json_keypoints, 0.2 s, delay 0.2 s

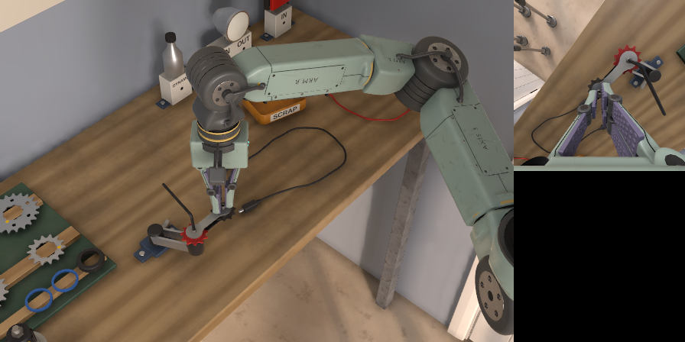R 701 -27 99, 0 0 -100, 93 37 0, 6. Camera 361 633 940, 27 -63 -72, -92 -39 0
{"arm": {"points": [700.7, -27.0, 219.5, 688.5, -31.9, 99.5, 712.9, -22.2, 99.5]}}

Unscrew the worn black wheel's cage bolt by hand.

{"arm": {"points": [704.0, -22.2, 218.5, 701.8, -32.0, 98.5, 706.9, -12.3, 98.6]}}
